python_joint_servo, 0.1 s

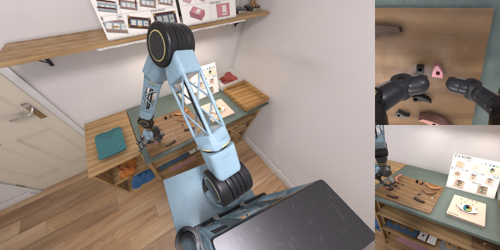R joints -8 44 21 121 -42 22 -32, 545 239 43, 0 0 -100, -9 100 0, 22, tips 0 -23 158, 30 124 157, 0 22 161, -30 125 157. Torso joints 523. Camera 8 177 905, 55 -21 -81, -36 -93 0
arm.servo_j([-0.145, 0.764, 0.369, 2.119, -0.725, 0.379, -0.560])
arm.gripper.move(0.022)
arm.move_thumb(0.000, -0.023, 0.158)
arm.move_index(0.030, 0.124, 0.157)
arm.move_middle(0.000, 0.022, 0.161)
arm.move_ring(-0.030, 0.125, 0.157)
torso.move(0.523)

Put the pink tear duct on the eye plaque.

arm.servo_j([-0.166, 0.789, 0.342, 2.112, -0.741, 0.355, -0.547])
arm.move_middle(0.000, 0.021, 0.160)
arm.move_ring(-0.030, 0.124, 0.157)
